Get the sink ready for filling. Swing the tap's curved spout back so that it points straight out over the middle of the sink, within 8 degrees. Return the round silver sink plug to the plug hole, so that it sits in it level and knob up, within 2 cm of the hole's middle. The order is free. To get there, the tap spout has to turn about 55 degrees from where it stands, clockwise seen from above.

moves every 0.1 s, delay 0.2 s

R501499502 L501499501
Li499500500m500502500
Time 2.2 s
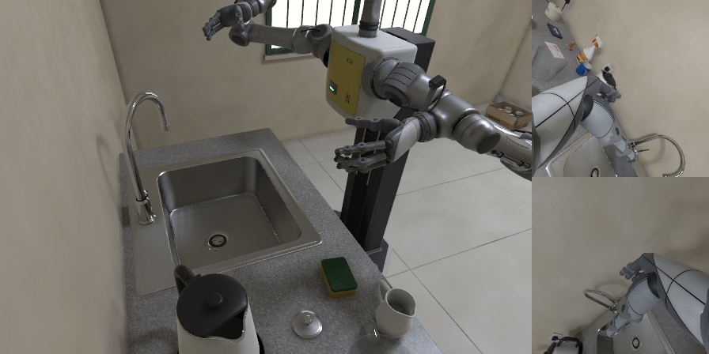C537 R467571549488529405403517517104t509490633i525612635m507613635r489613631e475601659 L544590409406511533531481593104t509510633i525388635m506387635r489387631e673621437

L501499502i497500500m499521498r500511501
Li494500500m499547484r499545493
Li493500500m500557458r499563468
Lm501539455r500551443
Lm501515469r500522451
Lr501503475
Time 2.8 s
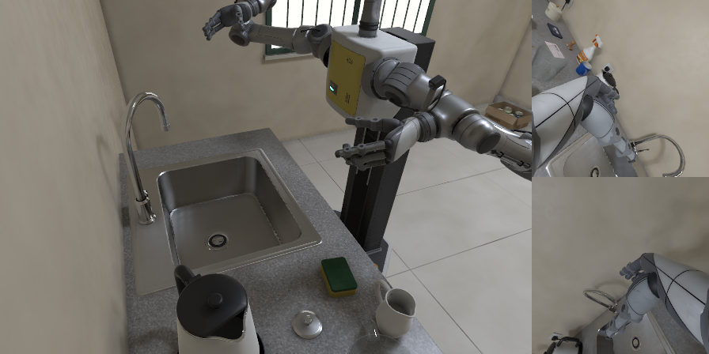C537 R467571549488529405403517517104t509490633i525612635m507613635r489613631e475601659 L544590409406511533530481593077t509510633i518388634m505446604r488446610e673621437

Lm500501493
Lt500498501i499501500r501500498
L502502502t501494501i500504501
L504506504499499499500t502491500i500506500
L507514505499497497500t502490500i500507499
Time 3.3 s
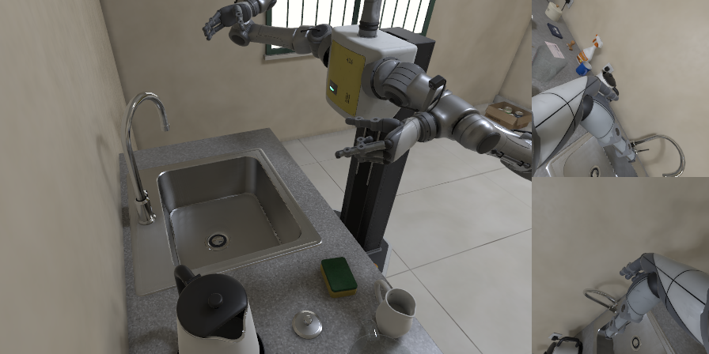C537 R467571549488529405403517517104t509490633i525612635m507613635r489613631e475601659 L544590409406512533530481593071t509509633i516392635m506453581r489457571e673621437

L509523506499496495500t501494499i500507499
L507532502498495493500t501495499i500508499
L503539495498493490500t501493500i500509500
L497541487498491488500t502491500i500506500
L493541481497490487500t501495500i500506500
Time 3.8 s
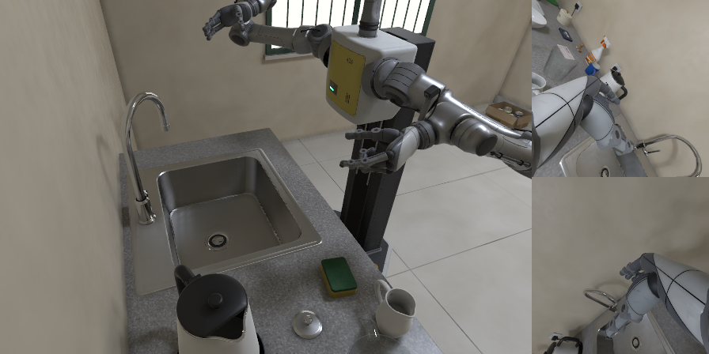C537 R467571549488529405403517517104t509490633i525612635m507613635r489613631e475601659 L547603409406520526522481596051t511496634i517405635m506453581r489457571e677622442

L489538477497489487500t501496500
L487535474497488486500t501496500
L485533472497488485500t500495500i500505500m500500499e474484471
L484531472497489485500t501485499i501516499m500500497r500499498e471481470
L484530471497489485500t500500501i500499500m501500500r500500501e465478469
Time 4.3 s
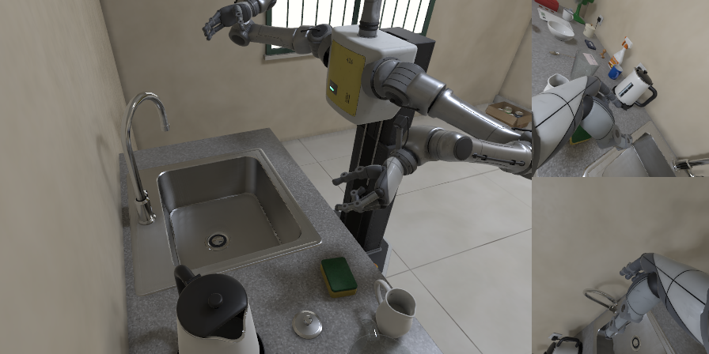C537 R467571549488529405403517517104t509490633i525612635m507613635r489613631e475601659 L542626396410543507499483599038t512487634i517412635m506453581r489457571e669617432

L483531470496488486500t499503500m500500501r500500501e461476469
L483531470496488486500e457474470
L484530469497489486500e453476473
L486529470497490488500
L489527473497491490500
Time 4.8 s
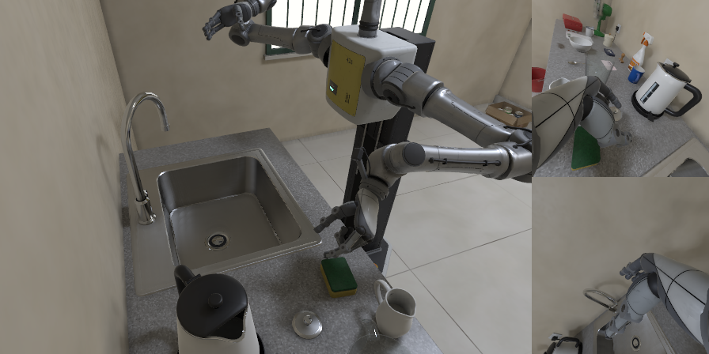C537 R467571549488529405403517517104t509490633i525612635m507613635r489613631e475601659 L533645379425564487476492597036t513485634i517413635m506453580r489457571e648606417

L493523477498493492500
L495520482499495494500
L497515488499497496500
L498510493
L499505497
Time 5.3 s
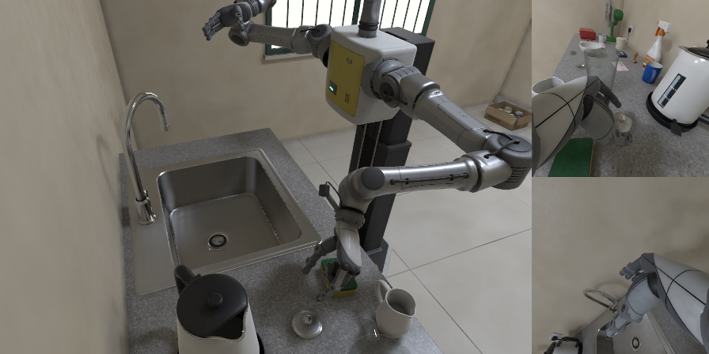C537 R467571549488529405403517517104t509490633i525612635m507613635r489613631e475600659 L528660365437574476464499593036t513485634i517413635m506453580r489457572e635609412

hold
hold
hold
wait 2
L502497502
hold
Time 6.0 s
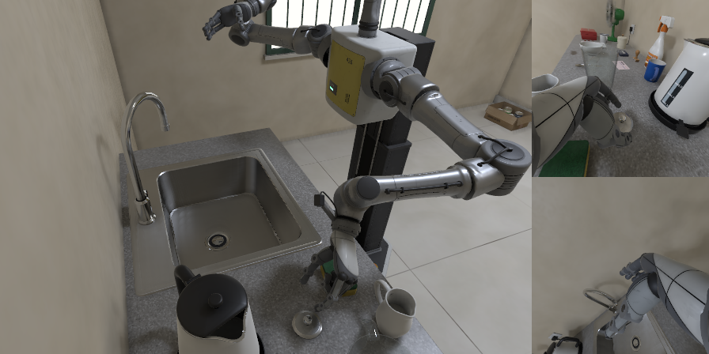C537 R467571549488529405403517517104t509490633i525612635m507613635r489613631e475601659 L527663364438575475463500593036t513485634i517413635m506453580r489457572e634611412

hold
hold
L500501497t501496500i500503500
L500504493t501493500i500507500
L499509489t502490500i500510500
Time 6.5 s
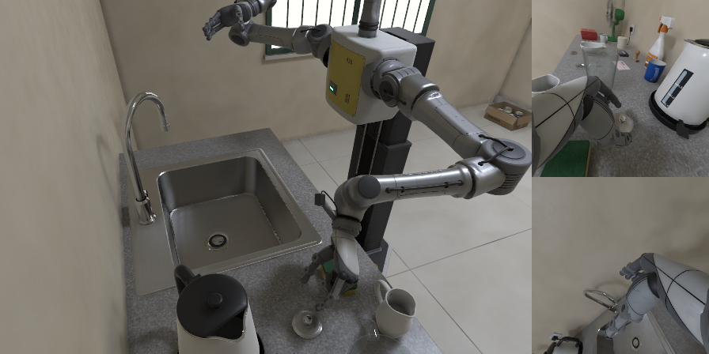C537 R467571549488529405403517517104t509490633i525612635m507613635r489613631e475601659 L527662363438575475463500593035t513485634i517413635m506453580r489457572e634611412

L499513486500500501500t502491500i500510500
L499516487t501492500i500511500
L499515491t501493500i500511500
L500513495t501492500i500509500
L501511498t501493500i500504500
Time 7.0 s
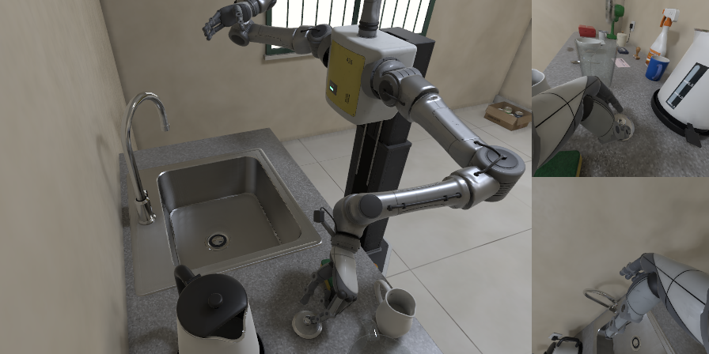C537 R467571549488529405403517517104t509490633i525612635m507613635r489613631e475601659 L526670356438574476463500593014t515471634i517429635m506453580r489457572e632617412

L501508500t500498500i500503500
L501506501t500502500i500501500
Lt500496499i501507498m500500499r500500499
Lt501488497i502513496m500500497r500500497
Lt500492498i501509497m500500496r500500497
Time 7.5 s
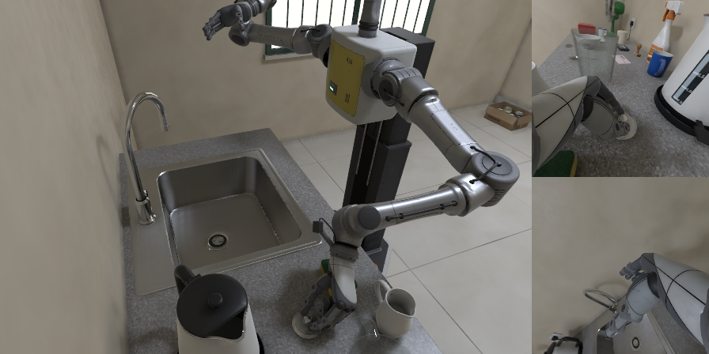C537 R467571549488529405403517517104t509490633i525612635m507613635r489613631e475601659 L526675355438574476463500593008t516467634i517434636m506453580r489456571e631620412

Lt501493498i501507498r500500497
Lt501493498m500500497r500500497
Lt501493498m500500497r500500497
Lt501493498m500500497r500500497
L500493503t500493498m500500497r500499497
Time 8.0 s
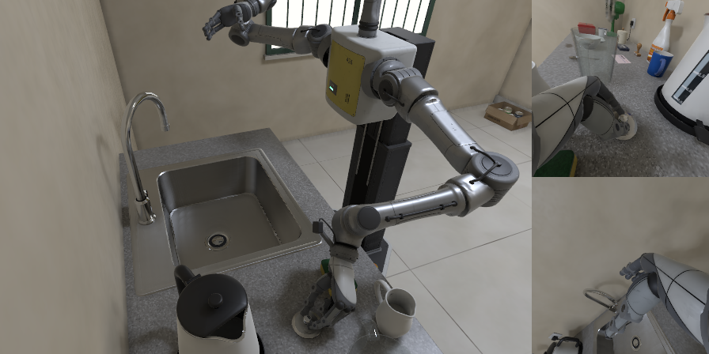C537 R467571549488529405403517517104t509490633i525612635m507613635r489613631e475601659 L526675355438574476463500593007t516467634i517435635m507453575r489456566e631620412

L499487505
L497481508t500493498m500500497r500499498
L494476512
L488473519500499500500t501493498m500499498r500499498e491498497
L482475528t501492498m500499498
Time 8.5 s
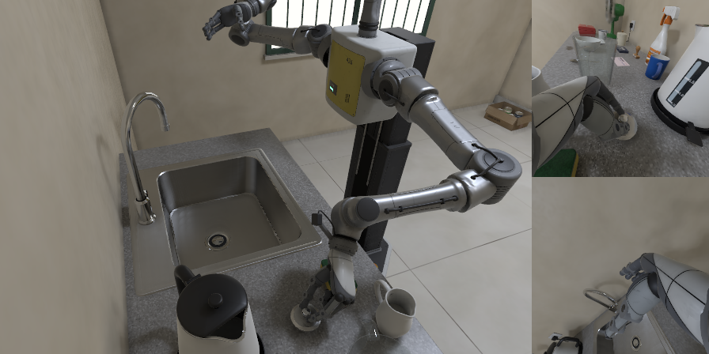C537 R467571549488529405403517517104t509490633i525612635m507613635r489613631e475601659 L525668358437574475463500593007t516467634i517435635m507453570r489455562e631616411

L477483537500498500500t501490498i501509497r500499499
L473491543500498500500t501489497i501511496
L471496547500498500500t501487497i502513496r500499499
L471499547500498500500t501485496i502514496m500500499
L470500547500498500500t501484495i502515495e456522500
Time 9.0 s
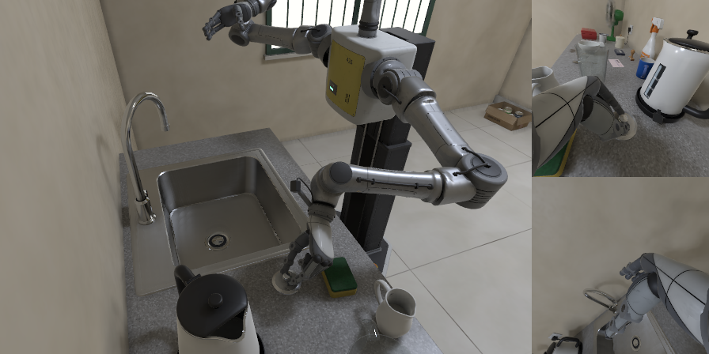C537 R467571549488529405403517517104t509490633i525612635m507613635r489613631e475601659 L512660378438574473460500592007t516467634i517435635m507452569r489454561e619622410

L470501547500497500500t501484495e452509498
L471501547501497500500t501484495i503516494e448497498
L471500547501498500500t501485495e448492499
L471500547500498500500t501485495e444493503
L472500546500498499500t501484495e441492507
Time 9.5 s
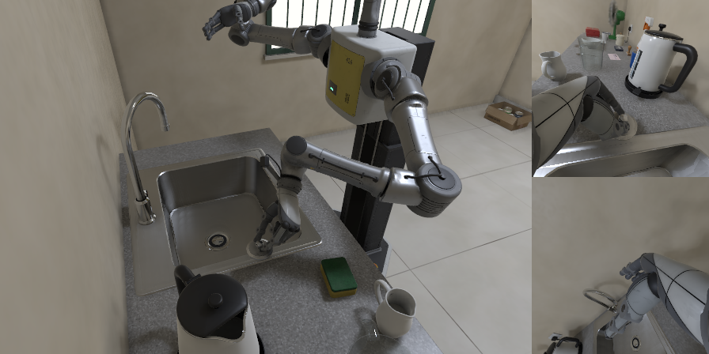C537 R466571549488529405403517517104t509490633i525612635m507613635r489613631e475600659 L496661403440574470455499589006t516466634i517435635m507452568r489453560e594625409

L472503546501498499500t501484495e442492510
L472506546501497500500t501484495e441491514
L472510544t501484495e443491518
L473515543500498500500t501484495e445496523
L475522541500498499500t501484495e450500525
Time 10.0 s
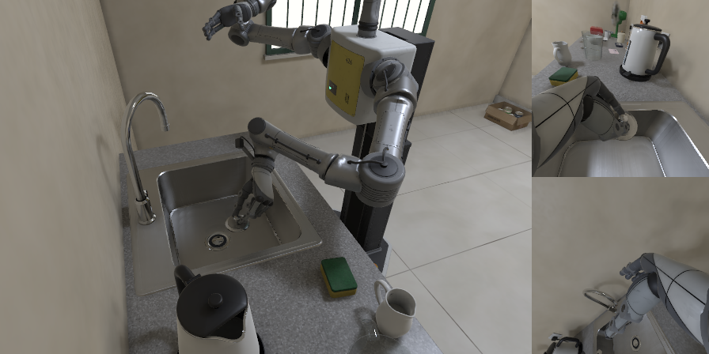C537 R466571549488529405403517517104t509490633i525612635m507613635r489613631e475600659 L480664428441574467451500587006t516466634i517436635m507452568r489453560e563621415

L477528538501498499500t501484495e454501527
L480534534501498500500t501484495e459502528
L483539530t501484495e463503529
L486543525t501484495e467503529
L488545521501500500500t501484495e470503529
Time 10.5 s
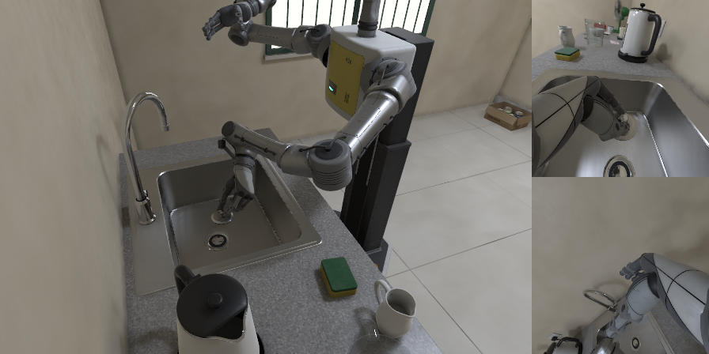C537 R466571549488529405403517517104t509490633i525612635m507613635r489613631e475600659 L468681447443574464447500585006t516466634i517436635m507452568r489453560e539621430

L491544516t501484495e473503529
L494542513t501484495e476503528
L496535510t502484495e480502525
L497528507t502484495e484502522
L498518504t502484495e491503514
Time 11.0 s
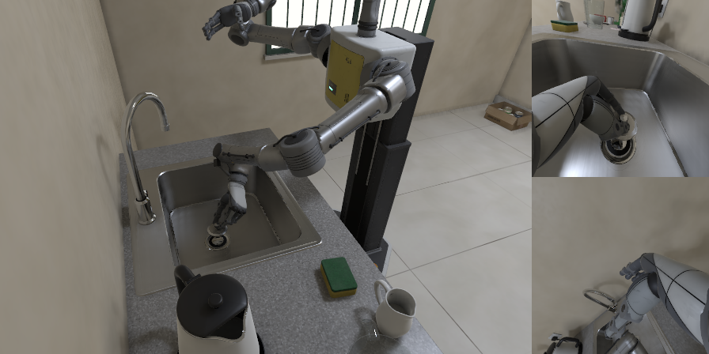C537 R466571550488529405403517517104t509490633i525612635m507613635r489613631e475600659 L462705456443574464447500585006t516466634i517436635m507452568r489453560e525623446

L500512503t502484495
R502499499 L501505501t502484495
Lt501489497i501510497
L502499500t500494498i500506498
Lt501493498
